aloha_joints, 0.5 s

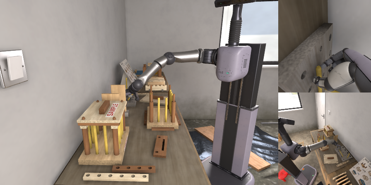R joints 95 36 28 49 77 64 -118, 537 -505 55, -49 -46 -74, 68 -74 0, 12, tips 12 22 104, 13 56 105, 5 37 62, -8 34 55. Torso joints 807. Base. Camera 1242 582 483, -57 -77 -28, -80 60 -2
[1.652, 0.622, 0.492, 0.851, 1.342, 1.109, -2.061, 0.15, 0.012, 0.022, 0.104, 0.013, 0.056, 0.105, 0.005, 0.037, 0.062, -0.008, 0.034, 0.055, 0.807, 0.000, 0.000, 0.000]

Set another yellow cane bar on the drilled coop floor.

[1.644, 0.619, 0.493, 0.844, 1.343, 1.105, -2.061, 0.06, 0.012, 0.027, 0.104, 0.013, 0.052, 0.105, 0.005, 0.037, 0.062, -0.008, 0.034, 0.056, 0.807, 0.000, 0.000, 0.000]
